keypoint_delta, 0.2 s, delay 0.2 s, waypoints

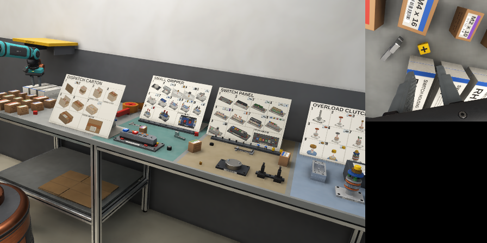R -992 489 2008, 0 98 20, -100 1 -5, 33. Base. Camera 601, 3 32 95, 100 -9 0

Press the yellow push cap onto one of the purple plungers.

R501514501498500503498500501 B500500500
